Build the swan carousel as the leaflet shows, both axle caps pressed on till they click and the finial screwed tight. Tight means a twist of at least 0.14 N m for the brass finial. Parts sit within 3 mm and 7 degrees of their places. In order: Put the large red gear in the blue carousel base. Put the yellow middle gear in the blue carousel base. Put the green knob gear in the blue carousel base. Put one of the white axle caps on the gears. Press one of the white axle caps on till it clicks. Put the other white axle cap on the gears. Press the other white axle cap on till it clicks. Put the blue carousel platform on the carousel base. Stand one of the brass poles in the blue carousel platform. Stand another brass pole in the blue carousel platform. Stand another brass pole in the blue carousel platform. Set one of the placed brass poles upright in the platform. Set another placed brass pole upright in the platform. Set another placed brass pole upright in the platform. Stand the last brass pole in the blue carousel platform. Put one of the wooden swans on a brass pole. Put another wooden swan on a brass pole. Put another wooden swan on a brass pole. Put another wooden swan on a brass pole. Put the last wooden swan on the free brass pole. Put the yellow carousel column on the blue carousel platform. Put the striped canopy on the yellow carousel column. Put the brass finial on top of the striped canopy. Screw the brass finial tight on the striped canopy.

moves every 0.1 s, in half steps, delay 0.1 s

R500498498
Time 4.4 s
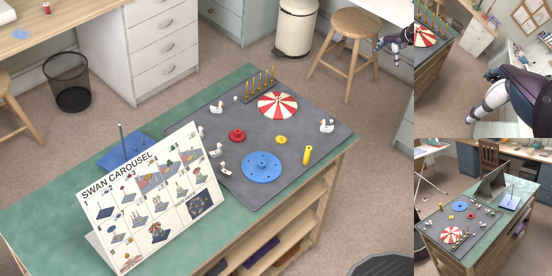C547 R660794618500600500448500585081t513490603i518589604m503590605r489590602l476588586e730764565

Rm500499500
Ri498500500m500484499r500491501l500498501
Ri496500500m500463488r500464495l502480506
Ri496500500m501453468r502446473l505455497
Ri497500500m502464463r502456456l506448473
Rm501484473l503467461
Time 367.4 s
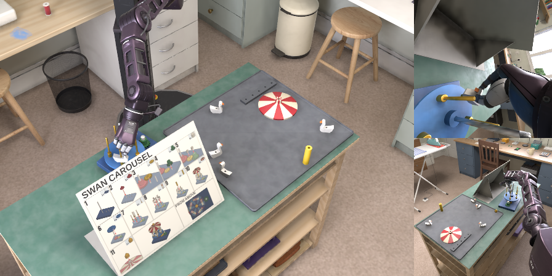C547 R431817525463593500495499400005t513526605i513550606m505537556r492535550l482534545e439753611

hold
R503496504t501504499i501495499
Rt500501500i500499500
R501496504t500498500i500502500
Rt500496500i500504500
Rt500490500i500511499m500500502r500500501l500500501
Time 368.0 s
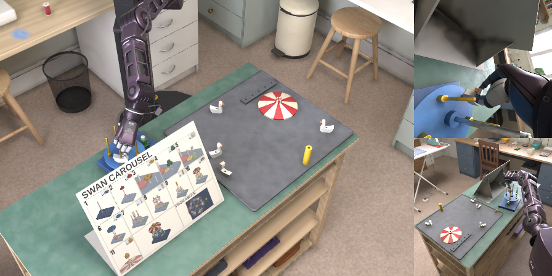C547 R431817525463593501495499400006t513525605i513552606m505537556r492535550l482534545e439753611

Rt500492500i499509499m500501503r500500502
R503498504t500496500m500501503
Ri500501500m500501503l500500501
Rt500501500r500500502l500500501
R503498506i500499500l500500501
Rm500500501l500500501
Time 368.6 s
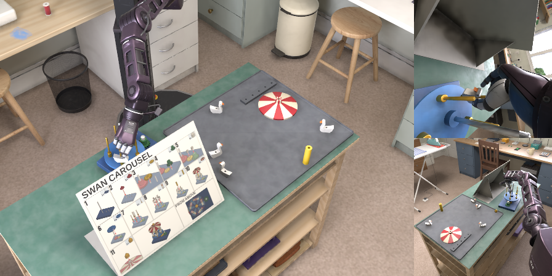C547 R431817525463593500495499400019t513518605i513561606m505538560r492535552l482534546e439753611

Rr500500502l500500501
Rr500499502l501499503
Rm500499501
hold
R503488504
R503470504m500500501
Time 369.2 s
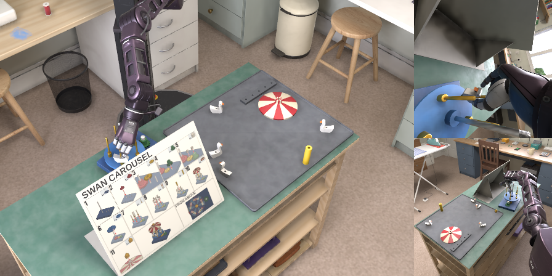C547 R431817525463593500495499400018t513518605i512561605m505537562r492534555l483533550e439752611

R504446501
R510422498
R510406498e497478507
R506396501e498474509
R499398506e498472509
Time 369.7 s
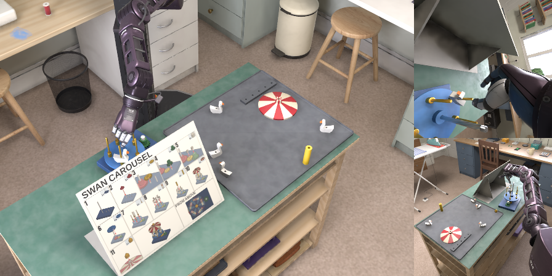C547 R433800524463593500495498400018t513518605i512561605m505537562r492534555l483533550e438747613

R494402509
R494428509
R497464507
R500490502
hold
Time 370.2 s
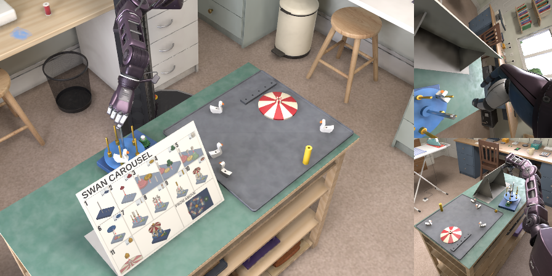C547 R431783525463593500495498400018t513518605i512561605m505537562r492534555l483533550e437741615

hold
R503498506
R503488506e502494498
R503472504e504480497
R500456502e504466497
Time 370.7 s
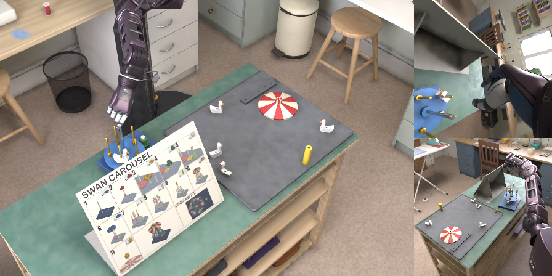C547 R432782525463593501495499400018t513518605i512561605m505537562r492534555l483533550e437740615

R501446504e506456497
R503442504e506456497
R503444504e506456497
R503452504e504458497
R503464504e500462498
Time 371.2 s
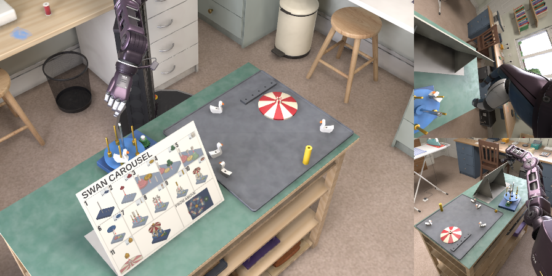C547 R432769525463593501495499400018t513518605i512561605m505537562r492534555l483533550e438729615

R503480504e500476498
hold
R503500504
hold
hold
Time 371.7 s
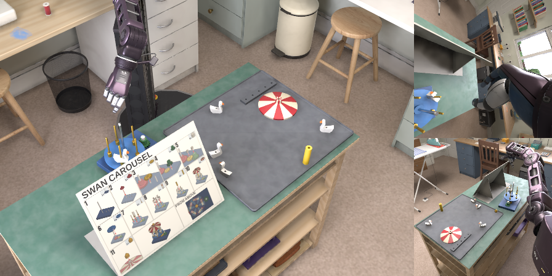C547 R432765525463593500495499400018t513518605i512561605m505537562r492534555l483533550e437723615

hold
B502500502
B510502507
B522505514
B534507522
B545509529
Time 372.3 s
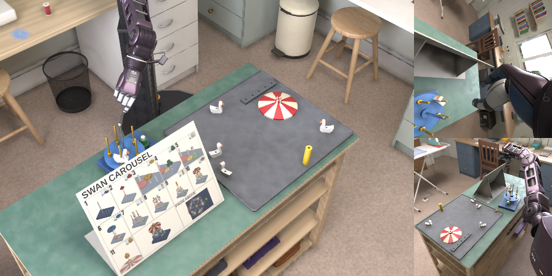C547 R443765526464593499498499400018t513518605i512561605m505537562r492534555l483533550e444723616

B553511534
B559513538
B561514541
B563515542
B561514540
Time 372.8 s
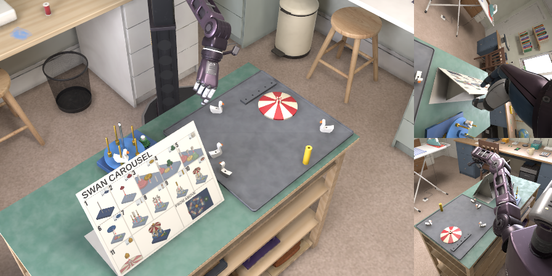C547 R502765535464593494512499401018t513518605i512561605m505537562r492534555l483533550e487723624

B557513537
B550511532
B541509527
B530506520
B519504513
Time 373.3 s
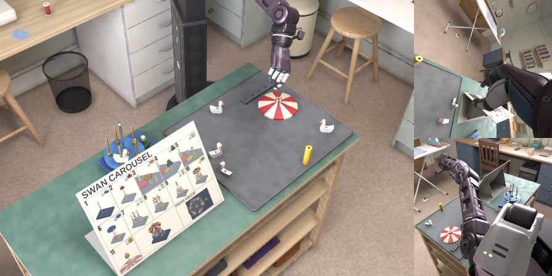C547 R553765551464593490524498403018t513518605i512561605m505537562r492534555l483533550e529723637

hold
hold
hold
hold
hold
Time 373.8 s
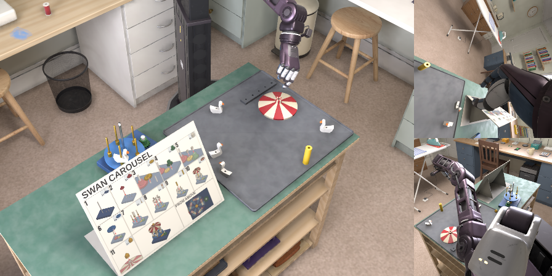C547 R557765552465593489525499403018t513518605i512561605m505537562r492534555l483533550e536723640

hold
hold
hold
R512504510
R530514519500502500500
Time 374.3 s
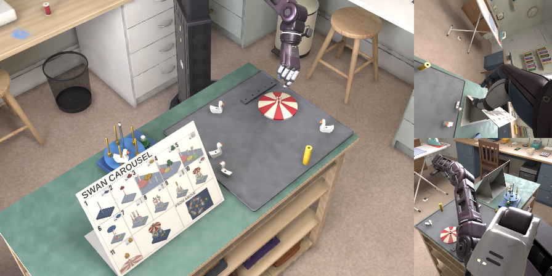C547 R557765553465593489525498403018t513518605i512561605m505537562r492534555l483533550e536723640

R548534529501506496500
R562556535502510491500
R566570536502514489500
R568576538502516489500
R566576538504518487500
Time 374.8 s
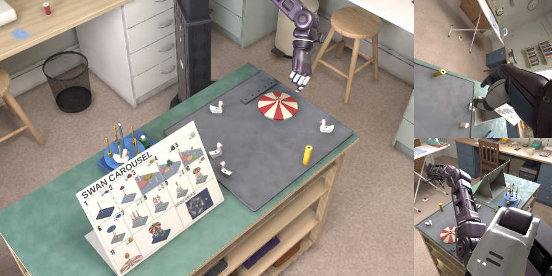C547 R571777559469595493518499402018t513518605i512561605m505537562r492534555l483533550e540723640

R564576539503518485500
R562576537501520485500
R562578537501520485500
R562580537501520485500
R562578535499518486500
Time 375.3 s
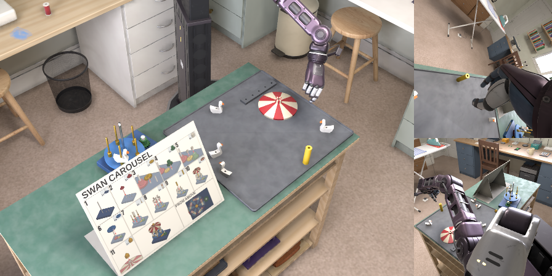C547 R587797568480598499501500400018t513518605i512561605m505537562r492534555l483533550e549730639

R562578535499516486500
R560580535500516488500
R555580534500512490500
R548576529499508492500
R532566520
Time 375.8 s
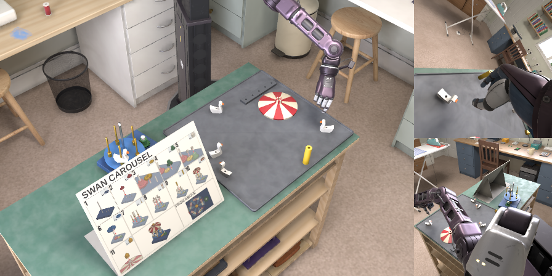C547 R602817576490600502488500401018t513518605i512561605m505537562r492534555l483533550e559745639

R516550511500502498500
R505528507
hold
hold
hold
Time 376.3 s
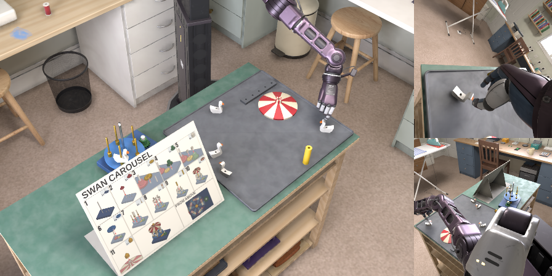C547 R605826578492600502486500401018t513518605i512561605m505537562r492534555l483533550e563754641

R498498502
hold
hold
R496498501
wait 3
R499520504t500502500i500499500
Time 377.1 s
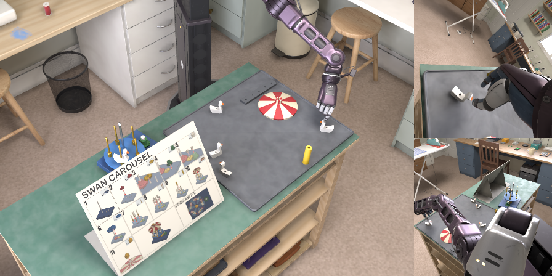C547 R605826578492600502487500401018t513518605i512561605m505537562r492534555l483533550e563754640

R501540504t500506499i501494499m500500499r500500499l500500499
R501544504t500501500i500499500m499500500r499500500l499500500
R501536504t500505499i500495499m500500499l500500499
R499524504t500499500i500501500m500500501r500500501l500500501
R499514504
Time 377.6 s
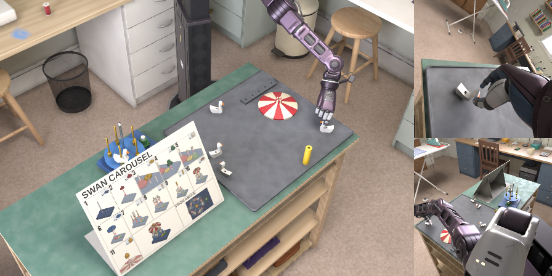C547 R605834578491600502487501401013t513521604i513558605m505537562r491533555l482533550e565761642

R498506502
hold
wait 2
Rt500504500i500497500
hold
Rt500504500i500497500
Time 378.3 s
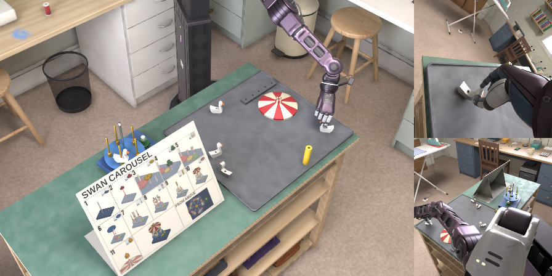C547 R605836578492600502487500401012t513522604i513557605m505537563r492534556l482533550e566763643

Rt500504500i500497500
Ri500497500
Rt500504500i500497500
Rt500504500i500496500
Rt500501500i500499500
Rt500505498i500495498m500500498r500500498l500500498
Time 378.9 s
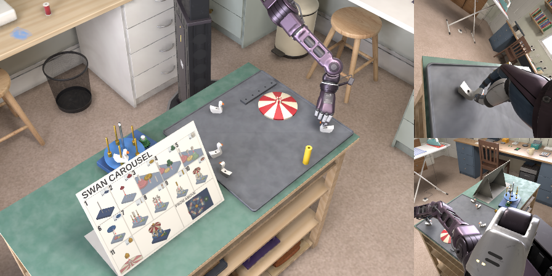C547 R605836578492600502487500401005t513527605i513553606m505537563r492534556l482533550e566763643

Rm500500497
R499496504t501507498i501494498r500500497
R499490504i501494499m500500497l501500498
R498478502m500500497r500500498
R498464502t500506499r500500498l501500498
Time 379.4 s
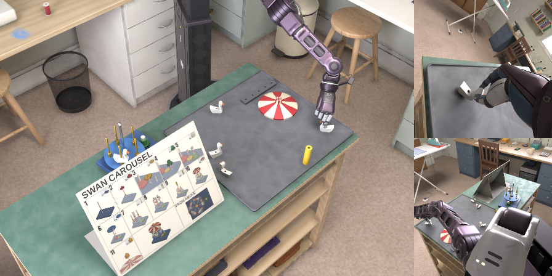C547 R605835578491600502487500401004t513528604i513553605m505537559r492533553l482533548e565762642

R499464504m500500497
hold
R499494504
R498498502r500501499l500501499
hold
R498494502
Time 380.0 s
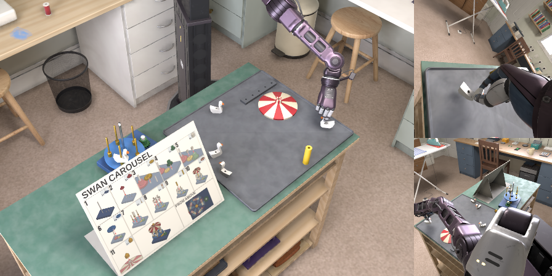C547 R605830578492600501487500401004t513528605i513553605m506537556r492534551l483533546e564757641

R499476504
R499450504
R498420502
R500398502
R500386502
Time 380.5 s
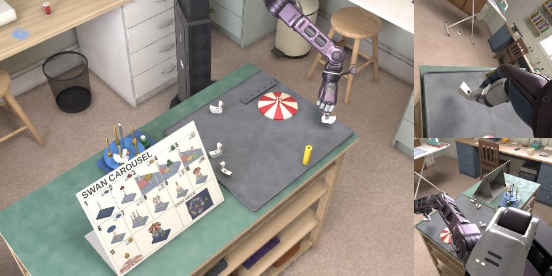C547 R605822578491600501487500401004t513528605i513553605m506537556r492534550l482534545e561751640

R499384504e475452495
R499386504
R498388502
R498396502e495460505
R499410504e504456509
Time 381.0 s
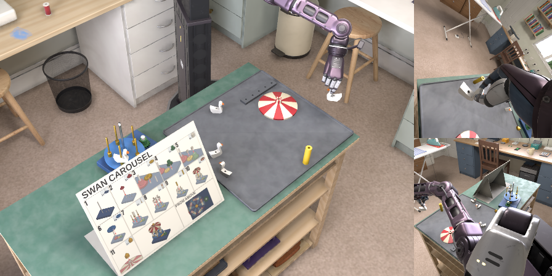C547 R605793578492600501487500401004t512528605i513553605m506537556r492534550l482534545e555737639

R501444504e508470509
R501476504
hold
hold
hold
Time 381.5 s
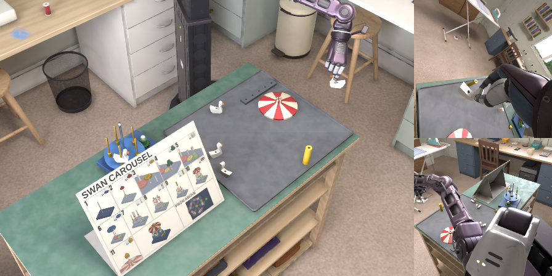C547 R605781578491600501487500401004t513528605i513553605m506537556r492534550l482534545e555731640

hold
B499500499
B494499493
B485497480
B474496465
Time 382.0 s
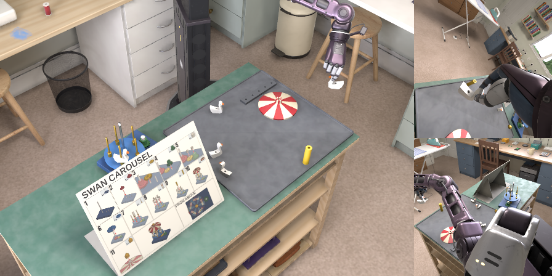C547 R602781577491600501485500401004t513528605i513553605m506537556r492534550l482534545e554731640

B464495452
B456494442
B450494433
B446494428
B445494427
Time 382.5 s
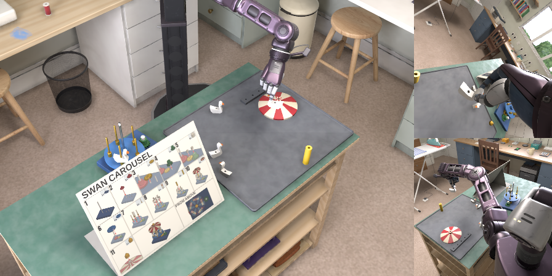C547 R543781552492600503465500406004t513528605i513553605m506537556r492534550l482534545e514730625

B446494429
B449494433
B455494440
B462495449
B472496462
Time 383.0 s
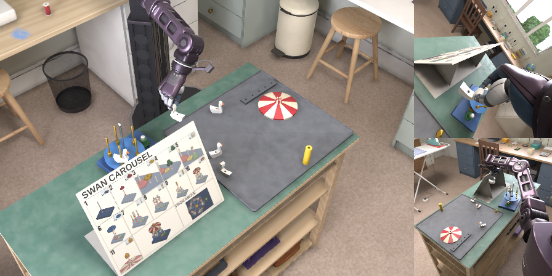C547 R466781540494600505443501418004t512528605i513553605m506537556r492534550l482534545e456730618

B482497476
hold
hold
hold
hold
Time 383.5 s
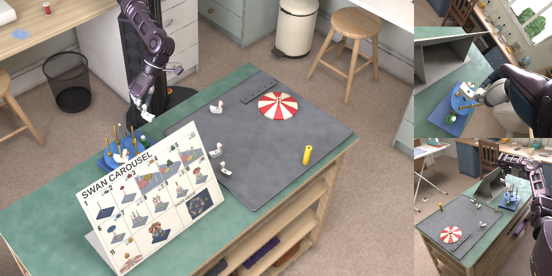C547 R450781540493600506438500422004t512528605i513553605m506537556r492534550l482534545e438731619

hold
hold
hold
hold
R488500512
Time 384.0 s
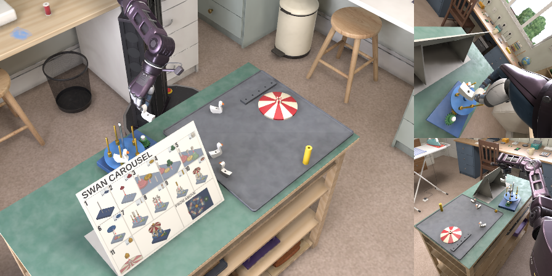C547 R449781540494600506438500422004t512528605i513553605m506537556r492534550l482534545e438731619

R470502522498500500500e479466516
R448512534496500499500
R436526541496502499500
R438536540
R451536532500502498500t502506498r499501499
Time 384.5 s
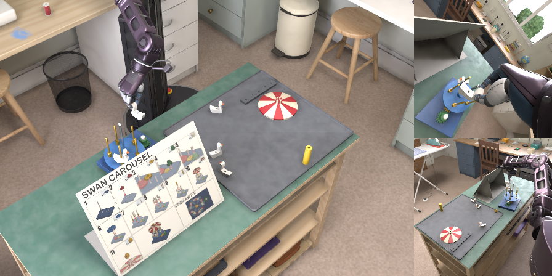C547 R439785547494600503438499422004t512528605i513553605m506537556r492534550l482534545e431723624

R473534519
R490528510500500500500
R499516504
hold
hold
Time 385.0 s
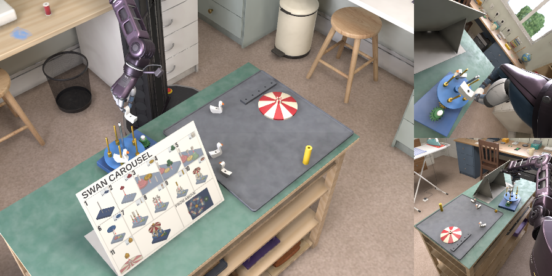C547 R433792550495600503437499422004t514528604i513553605m506537556r491535549l482534545e427721626

hold
R503516504499494504500
R503532504497488507500
R503536504497490505500t499506498
R500526502
R500518502
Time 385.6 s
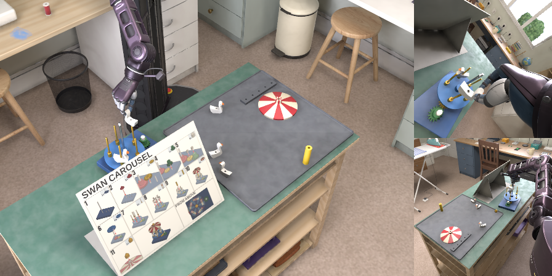C547 R433797550492600501442496419004t514528604i513553605m506537556r491535549l482534545e428723626

R502514502
R502510502
hold
hold
hold
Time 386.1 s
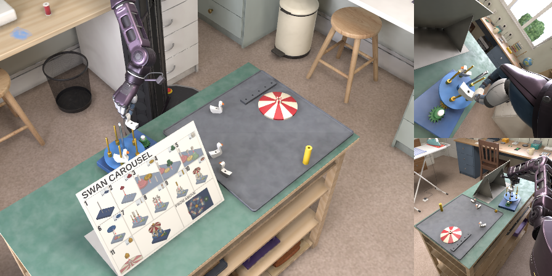C547 R433800550492600501442496419004t512528604i513553605m506537556r491535549l482534545e428724625

R503514504
R503532504
R500550502
R500554500
R502554502
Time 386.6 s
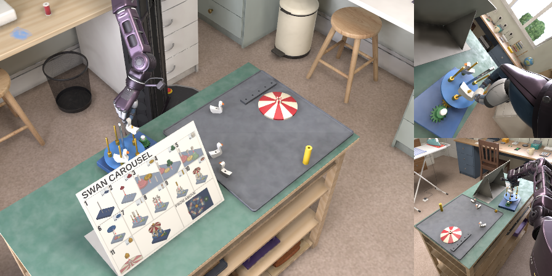C547 R433808550492600501442496419004t512528604i513553605m506537556r491535549l482534545e430727623

R503548504
R503534504
R500524502
hold
hold
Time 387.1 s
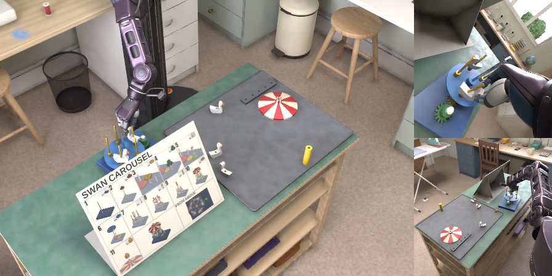C547 R433817550492600501442496419004t512528604i513553605m506537556r491535549l482534545e432733621

hold
Rt501504499i501495499
R502496502t500501500i500498500
Rt500499500i500501500
Rt500497500i500503500
Rt500495500i500505500
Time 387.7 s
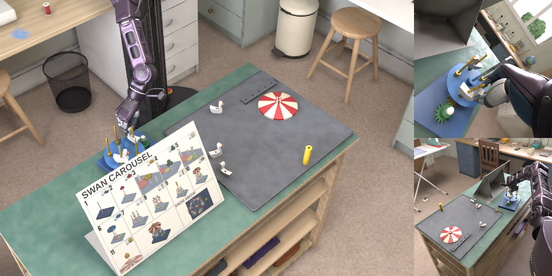C547 R433817550492600501442496419006t513527604i513554606m506537556r491535549l482534545e432733620

R501498504t500492500i500507500m500500502r500499502l500500501
Ri499505500m500501503r500499504l500500502
Rt500496500m500500505l500500503
Rm500500504r500500504l500500501
R502492502m500500502r500500502l500500501
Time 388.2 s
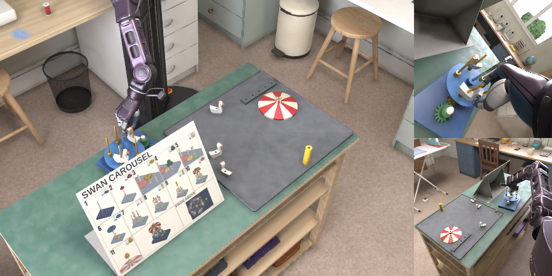C547 R433817550492600501442496419017t512519604i512561606m506537560r491534553l482534548e432733621

R502482502m500500502r500500502l500500501
R503468504
R501456506
R498444511e481472516
R496436519l500499501
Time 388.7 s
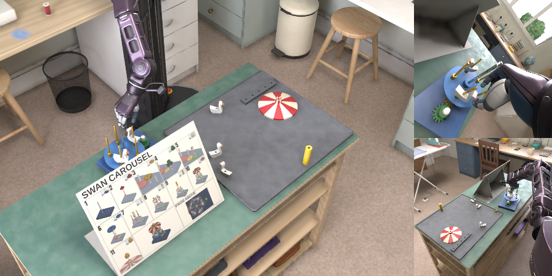C547 R433810550492600501442496419018t512518604i512561606m506537562r491534555l482534549e431729622

R499424516
R507410503
R510404490l501500501
R506410487
R500432492
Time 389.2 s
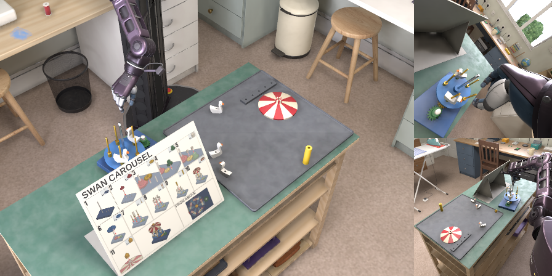C547 R433790551492600501442496419018t512518604i512561606m506537562r491534556l482533550e427719627

R500464498
hold
R502498502
hold
hold
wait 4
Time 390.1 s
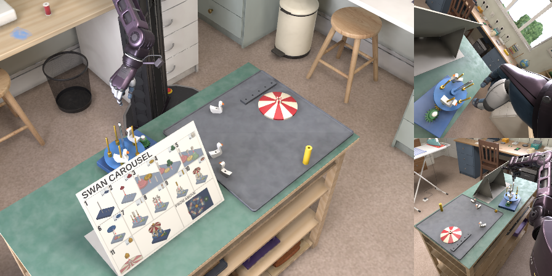C547 R433783550492600501442496419018t512518604i512561606m506537562r491534556l482533550e427717629

R502494502
R502482502e499490496
R502464502e499472496
R503450504e500458498
R503444504e502456500
R503450504e502460500
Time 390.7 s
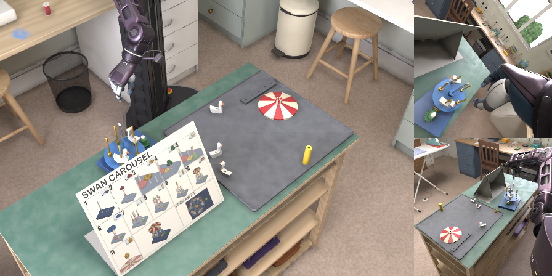C547 R433777550492600501442496419018t512518604i512561606m506537562r491534556l482533550e426711629

R500460502e502464498
R502474502e501470494
R502488502
hold
hold
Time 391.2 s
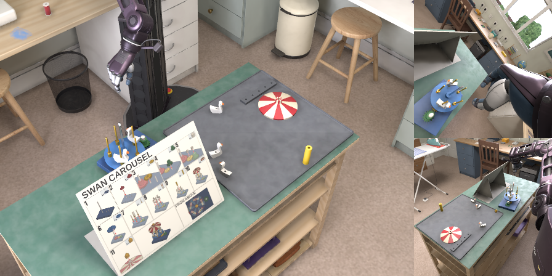C547 R433768550492600501442496419018t512518604i512561606m506537562r491534556l482533550e426702629

hold
hold
hold
B499497506
B498490518
B496482532
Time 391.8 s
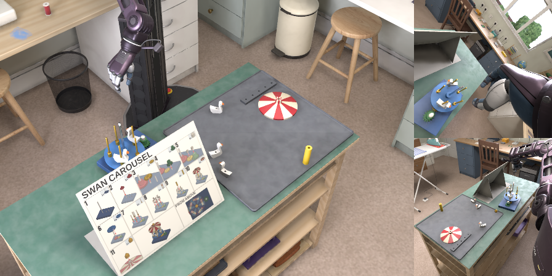C547 R434768550492600501442496418018t512518604i512561606m506537562r491534556l482533550e427703628

B494475544
B493469556
B492464564
B492460571
B492459573
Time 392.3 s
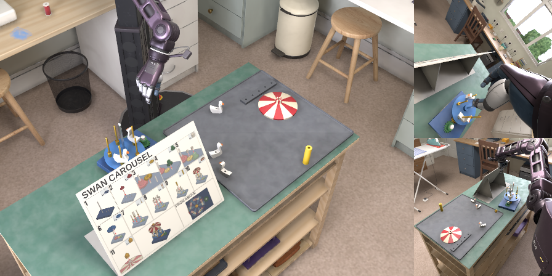C547 R461769536492600499458496409018t512518604i512561606m506537562r491534556l482533550e440703612

B492459574
B492460573
B493463567
B493466560
B494471551
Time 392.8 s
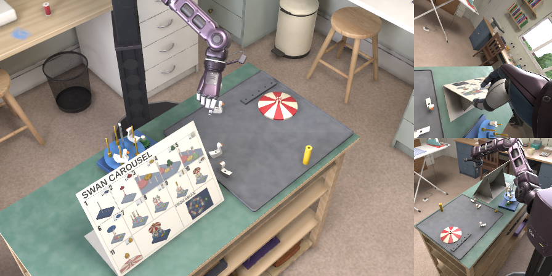C547 R506769525492600497483496401018t512518604i512561606m506537562r491534556l482533550e465702594

B495479538
B497486525
B498493513
hold
hold
